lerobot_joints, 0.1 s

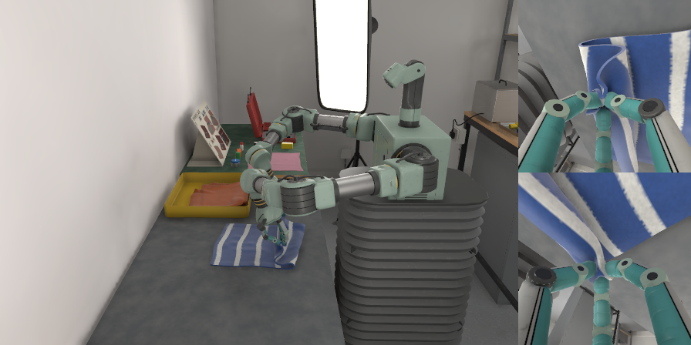R joints 94 26 -109 93 -98 97 -73, 439 -124 776, -36 0 -93, 23 -97 -9, 7, tips 0 -18 144, 11 2 145, -5 -2 145. L joints 87 23 -100 90 -107 106 47, 439 93 773, -36 0 -93, 90 26 -35, 6, tips 0 7 145, 7 -7 146, -13 -9 143. Torso joints 248. Base. Camera 438 1414 1542, 5 -93 -37, -100 -5 -2
{"right_j1.pos": 93.6, "right_j2.pos": 26.3, "right_j3.pos": -109.5, "right_j4.pos": 92.6, "right_j5.pos": -98.3, "right_j6.pos": 97.5, "right_j7.pos": -73.2, "right_grip.pos": 5, "right_thumb_x.pos": 0.0, "right_thumb_y.pos": -18.0, "right_thumb_z.pos": 144.0, "right_index_x.pos": 11.1, "right_index_y.pos": 2.2, "right_index_z.pos": 144.6, "right_middle_x.pos": -4.5, "right_middle_y.pos": -1.8, "right_middle_z.pos": 144.9, "left_j1.pos": 87.2, "left_j2.pos": 23.3, "left_j3.pos": -99.8, "left_j4.pos": 90.2, "left_j5.pos": -107.1, "left_j6.pos": 106.1, "left_j7.pos": 46.7, "left_grip.pos": 4, "left_thumb_x.pos": 0.0, "left_thumb_y.pos": 6.6, "left_thumb_z.pos": 145.1, "left_index_x.pos": 6.8, "left_index_y.pos": -7.3, "left_index_z.pos": 145.6, "left_middle_x.pos": -13.1, "left_middle_y.pos": -9.0, "left_middle_z.pos": 142.5, "t1.pos": 247.5, "forward.pos": 0.0, "left.pos": 0.0, "turn_left.pos": 0.0}

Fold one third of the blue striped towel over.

{"right_j1.pos": 91.9, "right_j2.pos": 24.5, "right_j3.pos": -110.4, "right_j4.pos": 86.9, "right_j5.pos": -97.2, "right_j6.pos": 98.3, "right_j7.pos": -77.7, "right_grip.pos": 10, "right_thumb_x.pos": 0.0, "right_thumb_y.pos": -1.4, "right_thumb_z.pos": 135.2, "right_index_x.pos": -16.3, "right_index_y.pos": -9.2, "right_index_z.pos": 125.7, "right_middle_x.pos": 22.4, "right_middle_y.pos": -12.9, "right_middle_z.pos": 123.1, "left_j1.pos": 86.1, "left_j2.pos": 21.3, "left_j3.pos": -101.0, "left_j4.pos": 84.4, "left_j5.pos": -106.2, "left_j6.pos": 106.7, "left_j7.pos": 42.4, "left_grip.pos": 7, "left_thumb_x.pos": 0.0, "left_thumb_y.pos": -13.5, "left_thumb_z.pos": 131.6, "left_index_x.pos": -19.1, "left_index_y.pos": 10.9, "left_index_z.pos": 123.6, "left_middle_x.pos": 3.8, "left_middle_y.pos": 2.5, "left_middle_z.pos": 131.3, "t1.pos": 247.5, "forward.pos": 0.1, "left.pos": -0.1, "turn_left.pos": 0.0}
